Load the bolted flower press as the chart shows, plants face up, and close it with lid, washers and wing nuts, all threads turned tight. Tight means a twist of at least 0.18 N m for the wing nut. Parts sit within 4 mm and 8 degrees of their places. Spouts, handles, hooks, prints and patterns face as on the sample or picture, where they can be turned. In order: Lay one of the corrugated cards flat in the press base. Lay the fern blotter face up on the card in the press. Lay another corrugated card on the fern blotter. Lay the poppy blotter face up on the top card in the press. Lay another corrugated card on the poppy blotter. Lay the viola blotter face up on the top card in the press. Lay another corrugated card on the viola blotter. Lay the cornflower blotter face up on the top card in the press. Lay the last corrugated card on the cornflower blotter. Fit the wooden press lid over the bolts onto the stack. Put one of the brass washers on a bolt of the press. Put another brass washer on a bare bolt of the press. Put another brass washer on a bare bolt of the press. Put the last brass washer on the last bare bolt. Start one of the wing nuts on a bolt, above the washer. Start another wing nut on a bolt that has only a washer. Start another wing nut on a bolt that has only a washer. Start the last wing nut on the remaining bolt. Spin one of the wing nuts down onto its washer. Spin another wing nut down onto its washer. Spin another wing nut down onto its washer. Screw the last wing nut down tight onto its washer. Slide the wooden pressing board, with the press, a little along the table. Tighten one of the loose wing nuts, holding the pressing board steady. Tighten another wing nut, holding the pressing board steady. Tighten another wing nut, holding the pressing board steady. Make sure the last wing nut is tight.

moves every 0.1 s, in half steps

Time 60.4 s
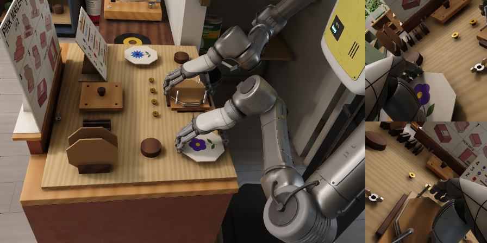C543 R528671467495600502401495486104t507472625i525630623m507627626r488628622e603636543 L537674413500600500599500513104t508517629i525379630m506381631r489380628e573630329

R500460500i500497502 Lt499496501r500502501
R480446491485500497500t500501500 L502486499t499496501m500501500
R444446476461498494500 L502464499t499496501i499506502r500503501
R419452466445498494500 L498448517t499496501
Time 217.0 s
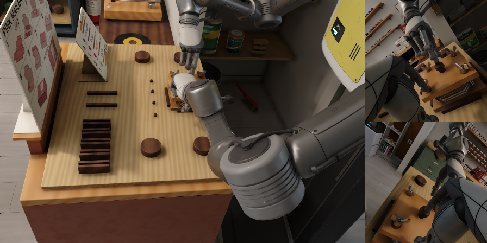C543 R527656480500598481503481402033t513517634i516585636m507548581r489543571e600629548 L521661446490594533528534410031t513483635i518419635m507453580r489456571e544594326

L475500510i498499500
L483500517i498496500
L493500519i498494501
Ri501496499 L502502522i498493501
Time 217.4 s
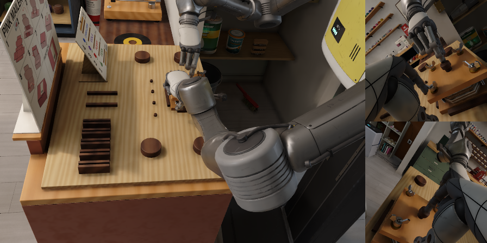C543 R527656480500598481503481402033t513517634i516584636m507548581r489543571e600629548 L516661449490594533529534411030t513483635i516421635m507453580r489456571e542593329

L512502521i499492501
L520502515i499493500
L528502508i500494500
Ri500496500 L533500502
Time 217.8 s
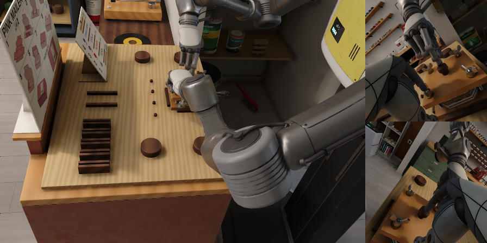C543 R527656480500598481503481402033t513517634i517584635m507548581r489543571e600629548 L519661452490594533529534411034t513483635i514414635m507453580r489456571e542595331

L532500497i502498500
L528500490i502501500e504500492
Ri500497501 L522498482i502503500
L512498480i502505500
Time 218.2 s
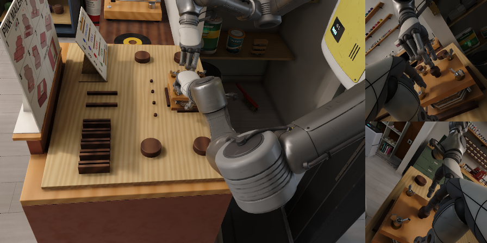C543 R527656480500598481503481402033t513517634i516584635m507548581r489543571e600629548 L524662451490594533529534411036t513483634i515409635m507453580r489456571e543596329

L503498479i501506500
Ri500496500 L495496481i501507500
L486496483i500507500
L479496487i500507500
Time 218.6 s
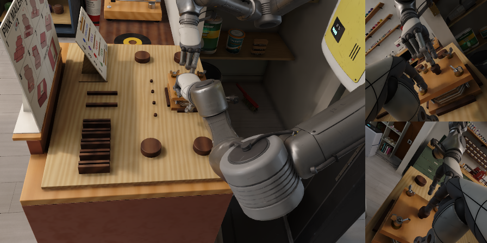C543 R527656480500598481503481402033t513517634i516585636m507548581r489543571e600629548 L523661447490594533529534411034t513483635i517413636m507453580r489456571e544595326

L474496493
L472498500i499505500
L472500507
L477500514i498500500
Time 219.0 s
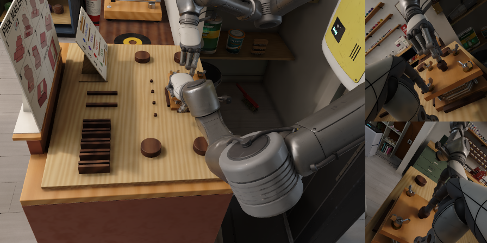C543 R527656480500598481503481402033t513517634i516584635m507548581r489543571e600629548 L518661447490594533528534410030t513483635i517422635m507453580r489456571e543593327

L487500519i498496500
L495500519i498494500
Ri501498500 L504502520i499492500
L515502518i499492500
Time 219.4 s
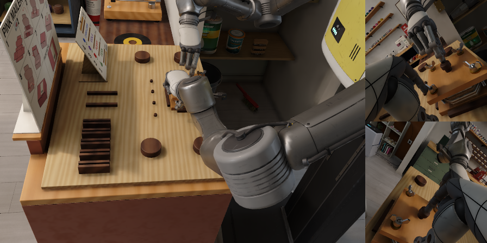C543 R527656480500598481503481402033t513517634i516584635m507548581r489543571e600629548 L516661450490594533529534411030t513483635i516420635m507453580r489456571e541594330

L523502515i500492500
Ri500498500 L529500507i500494500
L531500500i501495500
L530500493i501498500
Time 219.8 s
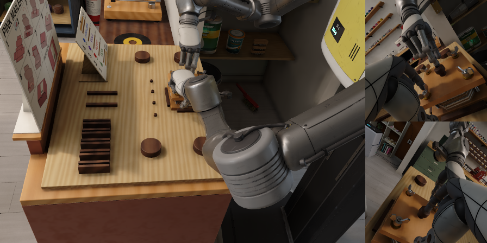C543 R527656480500598481503481402033t513517634i517585635m507548581r489543571e600629548 L520662452490594533529534411035t513483635i515412635m507453580r489456571e542596331

L528500487i502501500
L519498482i502504500
L511498478i502506500
L503498482i501507500
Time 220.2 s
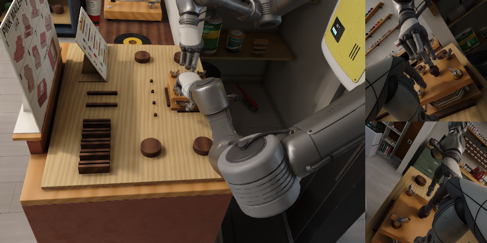C543 R527656480500598481503481402033t513517634i516585635m507548581r489543571e600629548 L525662449490594533529534411036t513483634i517410635m507453580r489456571e544596327

L498498486i500507500
Li500507500
hold
Ri500496501 L500498497i500505500
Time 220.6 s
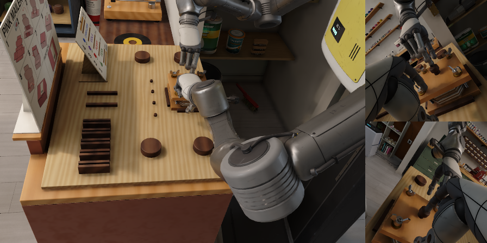C543 R527656480500598481503481402033t513517634i516585635m507548581r489543571e600629548 L524662447490594533529534411033t513483635i517415635m507453580r489456571e545596326

hold
hold
R503484500 Li499502500
R506464501503506500500
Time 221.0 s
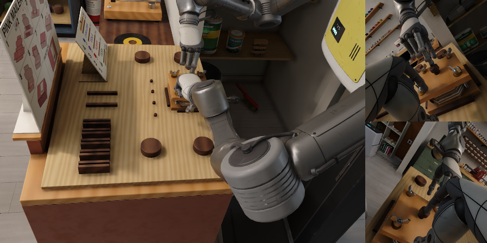C543 R527655480501598481503481402032t513517634i516583636m507548581r489543571e600628548 L524662447490594533529534411032t513483635i517418635m507453580r489456571e545596326

R521464506497524503500i500500499 Li499501500
R541480512491542505500i500503499 L502496499i499500500
R552496516488552505500e626530486 L504478502i499499500
R552504516485556504500e637536467 L507458512497500500500
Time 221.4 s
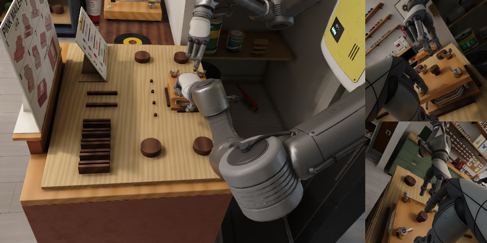C543 R534650483493597477477476406033t513517634i516584635m507548581r489543571e617631550 L524660448490594533529534411032t513483635i516418635m507453580r489456571e544594326

R550508513485556504500e637534452 L516450541487506497500i499498500
R546514514488552505500e629530440 L527458566478510495500i500498500e423380611
R534526513491538505500e599524441 L525482562476508494500e438400614
R522538508494522502500e564518452 L520508543481506495500
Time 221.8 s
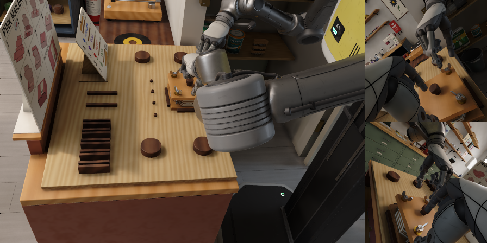C543 R542654486481594473446467422033t513517634i516585635m507547581r489543571e645637539 L529652459495598521525522406033t513483635i516416635m507453580r489456571e531575343

R510538500498510501500 L511518519
R502530496 L505518503
R496516495 L502516496
R490504500 L502510499
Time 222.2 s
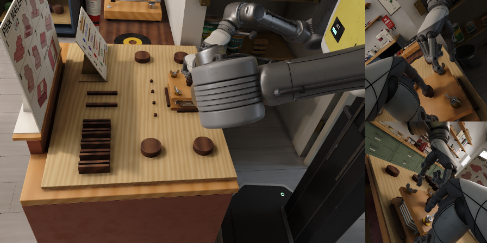C543 R543660486479594473443466425033t513517634i516585635m507548581r489543571e649639535 L530656461496598517524518404033t513483635i516415635m507453580r489456571e529574349

R486502511 L502510499
R484500518
R491500523
R496500527 Li501502500
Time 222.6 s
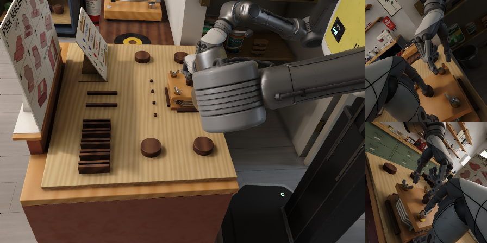C543 R540661489479594473443466425033t513517634i517586635m507548581r489543571e646638537 L530656461495598518524519405034t513483635i516414635m507453580r489456571e530576348

R503500526
R509498524i499497500 Li501503500
R516498516i499495500 Li500504500
R519496507
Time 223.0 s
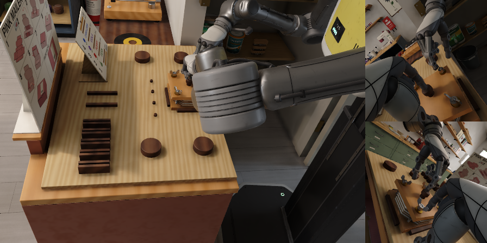C543 R541661494479594473443466425035t513517634i515588635m507548581r489543571e648636540 L530656461495598518524519405034t513483635i516414635m507453580r489456571e530576348

R523496499i501493500 Li500504501
R524496491
R522496482i502494500e516506484 Li500504501
R519496476 Li501504500
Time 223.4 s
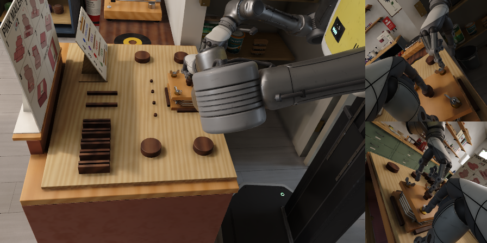C543 R545660493479594473443466425032t513517634i515583635m507547581r489543571e653635539 L530656462495598519523519405033t513483635i516415636m507453580r489456571e530576348

R513498471
R506500469i501500500 Li501504500
R495500473i501503500
R489500478i500504500
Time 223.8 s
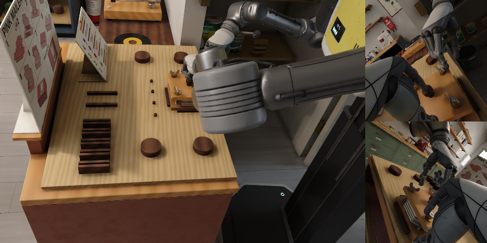C543 R546660488479594473443466425030t513517634i517578635m507547581r489543571e653637535 L530656462495598519524519405033t513483635i516415636m507453580r489456571e530576348

R484500487i500506500
R482500494i499507501
R481500503i499508501
R482502513
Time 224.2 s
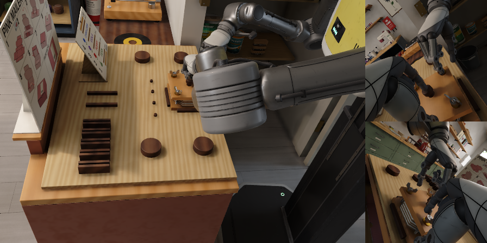C543 R542661486479594473443466425032t513517634i517583636m507547581r489543571e649639535 L530656461495598519524519405033t513483635i516415636m507453580r489456571e530576348

R485502520i499505500 Li501505499
R488500523
R495500525
R502498524
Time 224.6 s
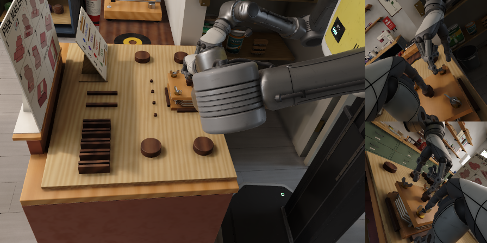C543 R540661491479594473444466425036t513517634i517590636m507547581r489543571e647637538 L530656461495598519524519405034t513483635i516415635m507453580r489456571e530576348

R509496521i499497499 Li500506500
R516496516i499495499e514494501
R521496506i499493500
R524496498i500493500
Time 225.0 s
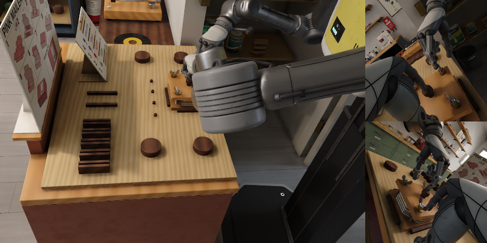C543 R542661494479594473443466425036t513517634i515590635m507547581r489543571e650636539 L530656462495598518524519405033t513483635i516415635m507453580r489456571e530576348

R522496489i501492500 L502508496
R522498482i502493500 Li501506501
R518498475i502494500
R511498470
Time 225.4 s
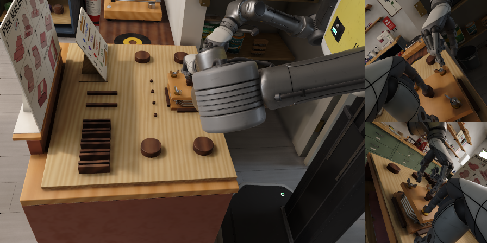C543 R546660492479594473443466426032t513517634i515583635m507547581r489543571e653635538 L530656462495598519524519405033t513483635i516416636m507453580r489456571e530576348

R504500471
R497500474i501502500
Ri501504501 Li501505499
R499498493
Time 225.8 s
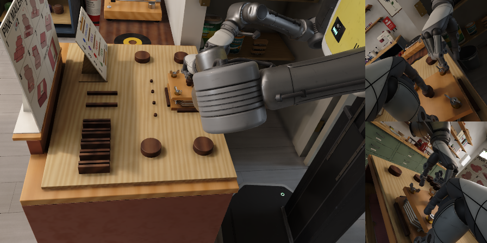C543 R546660487479594473443466425030t513517634i517578635m507547581r489543571e653637535 L530656462495598519524519405033t513483635i516416636m507453580r489456571e530576348

Ri500506501
Ri500507500
Ri499507500
Ri499507500
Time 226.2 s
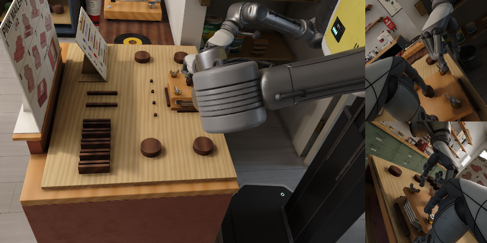C543 R546660487479594473443466425032t513517634i517583635m507547581r489543571e653637535 L530656462495598519524519405033t513483635i516416635m507453580r489456571e530576348

R495500497i499505500
R488500495i499504500
R483502496
R480502501i499503500
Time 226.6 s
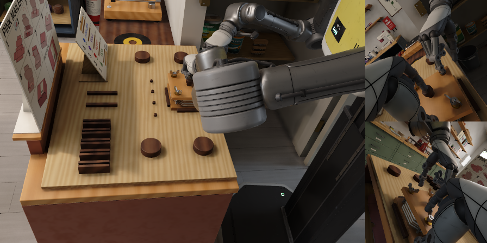C543 R544661486479594473443466425033t513517634i517585635m507547581r489543571e650638535 L530656462495598518524519405033t513483635i516415635m507453580r489456571e530576348

R479502509
R483500517
R488500523e488500507
R495500525i499500500
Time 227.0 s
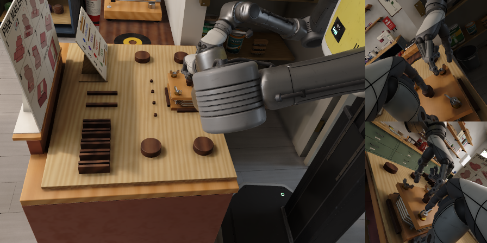C543 R540661489479594473444466425035t513517634i516589635m507547581r489543571e647638537 L530656462495598519524519405033t513483635i516415635m507453580r489456571e530576348

R501498523 Li500505500
R508498522i499496500
R514498517i499495500
R520498509i500494500
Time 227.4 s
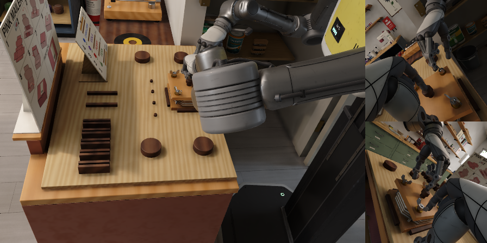C543 R541661494479594473443466425036t513517634i515590635m507547581r489543571e648636539 L530656462495598519524519405033t513483635i516415635m507453580r489456571e530576348

R523498499i500493500
R524496491i501492500
R523496484
R519498476i502494500
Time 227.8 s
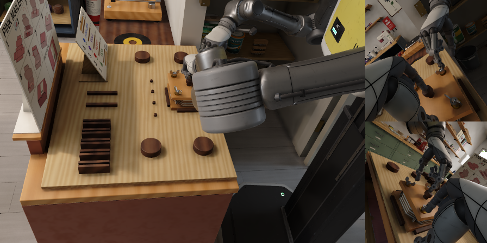C543 R544661494479594473443466425033t513517634i514585635m507547581r489543571e653635539 L530656462495598519523519405033t513483635i516416635m507453580r489456571e530576348

R513498471i502496500
R506498469i502498500 Li501504501
R500500472i502501500
R491500476i501504500
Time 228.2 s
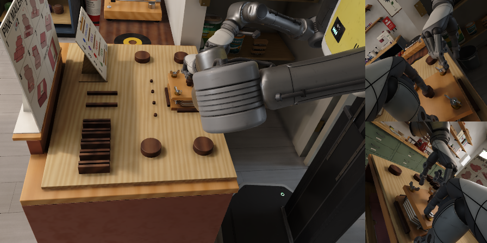C543 R546661488479594473443466425030t513517634i517578635m507547581r489543571e653637536 L530656462495598519524519405033t513483635i516416636m507453580r489456571e530576348

R486502486i500505500
R482502494i500508501
R480502504i499508501 Li501503499
R481500511i499508500e478504502
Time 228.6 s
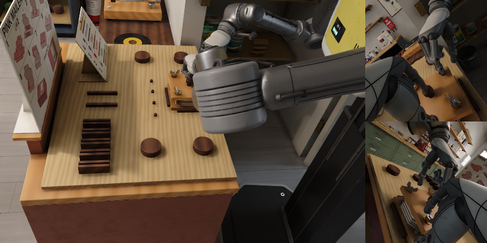C543 R543661486479594473443466425031t513517634i518581635m507547581r489543571e649638536 L530656462495598519524519405033t513483635i516416636m507453580r489456571e530576348

R484500518i499506500
R488500523
R495500525i498502500
R502498524i498499500 Li500504500
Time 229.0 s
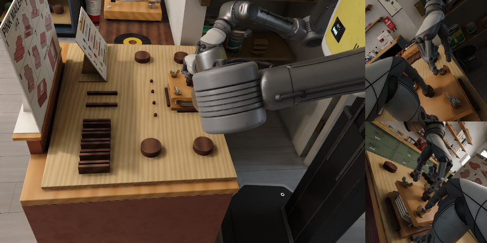C543 R540661490479594473444466425035t513517634i517589636m507547581r489543571e647638538 L530656461495598519524519405033t513483635i517415635m507453580r489456571e530576348

R509498521i498497500
R516498516i499495500
R519498507i500493500
R523496499i501492500
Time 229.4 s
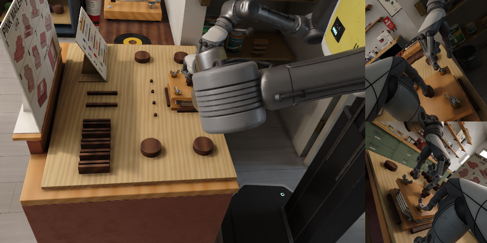C543 R542661494479594473443466425036t513517634i515590636m507547581r489543571e650636539 L530656462495598519524519405033t513483635i516415635m507453580r489456571e530576348

R524496491i501492500
R522496482i502492499
R518498475i502493499
R513498471 Li500503501
